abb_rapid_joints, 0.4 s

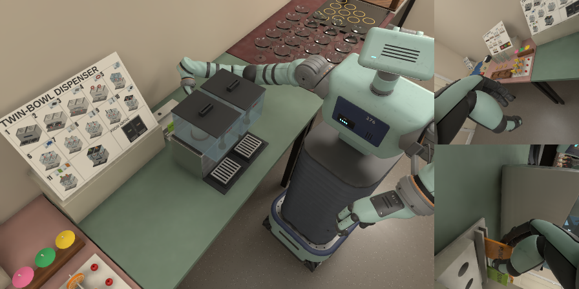R joints 10 57 37 66 145 -119 -103, 429 -576 851, 76 11 -64, -15 99 0, 22, tips 13 22 104, 20 56 106, 6 56 105. L joints 120 56 -50 57 130 -118 43, 603 199 1274, 1 0 -100, -86 50 -1, 26, tips 13 -20 105, 20 -58 105, 5 -59 105. Torso joints 184. Base. Camera 949 203 1807, -42 -46 -78, -75 67 1
T_ROB_R: MoveAbsJ [9.9,56.5,36.8,66.4,144.9,-119.4,-102.9], vmax, fine, tool0;
T_ROB_R: g_MoveTo 21.5;
T_ROB_R: Set_thumb [13.0,22.2,104.5];
T_ROB_R: Set_index [20.2,56.2,105.7];
T_ROB_R: Set_middle [5.5,56.5,105.2];
T_ROB_L: MoveAbsJ [119.6,55.8,-50.0,56.9,129.9,-117.7,42.6], vmax, fine, tool0;
T_ROB_L: g_MoveTo 26.4;
T_ROB_L: Set_thumb [12.6,-19.7,104.5];
T_ROB_L: Set_index [20.2,-58.4,105.1];
T_ROB_L: Set_middle [5.1,-59.0,104.8];
Set_torso [183.8];
Set_base [0.0,0.0,0.0];

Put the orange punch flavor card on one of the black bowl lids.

T_ROB_R: MoveAbsJ [9.7,56.4,36.9,66.4,144.9,-119.5,-103.1], vmax, fine, tool0;
T_ROB_R: g_MoveTo 8.5;
T_ROB_R: Set_thumb [13.1,28.6,104.5];
T_ROB_R: Set_index [20.2,47.0,105.8];
T_ROB_R: Set_middle [5.5,50.0,105.3];
T_ROB_L: g_MoveTo 26.1;
T_ROB_L: Set_thumb [12.4,-19.6,104.5];
T_ROB_L: Set_index [20.1,-57.7,105.1];
T_ROB_L: Set_middle [5.1,-59.1,104.7];
